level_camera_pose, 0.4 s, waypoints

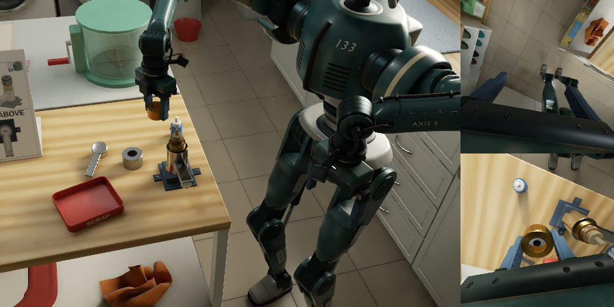R -145 866 1144, 0 100 1, 76 0 -65, 50. L 249 736 706, 0 100 0, -56 0 83, 110. Base. Camera 1023, 4 66 75, 100 -7 0
R464717536500600501576500435050 L562684427500600500444500583110 B500500500

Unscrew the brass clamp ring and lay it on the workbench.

R456742547501600501566500425037
